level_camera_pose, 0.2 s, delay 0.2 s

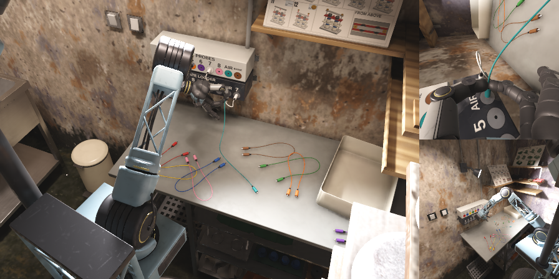R 64 1003 1232, 93 38 0, -37 91 15, 0, tips 0 -14 158, 30 106 170, 0 9 159, -30 105 172. Base. Camera 1239, -1 72 70, 100 2 0
R516751558593538500463591515000t500500500i500500500m500500500r500500500 B500500500

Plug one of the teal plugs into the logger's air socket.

R515750559593538500463591515000t500512493i500489506m500482489r500494503
